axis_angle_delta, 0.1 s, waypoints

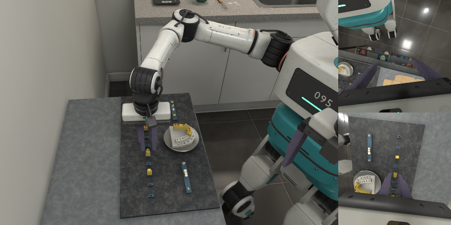R 521 -245 929, -1 0 -100, 90 -44 -1, 23. L 322 137 1093, 0 0 -100, 0 100 0, 128. Camera 746 226 1584, -38 -61 -70, -86 51 3

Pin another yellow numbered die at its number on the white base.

right position: 0.4 0.0 -1.0; rotation: -0.01 -0.27 0.96 2.6
left position: 0.0 0.0 0.0; rotation: -0.67 0.68 -0.31 0.1
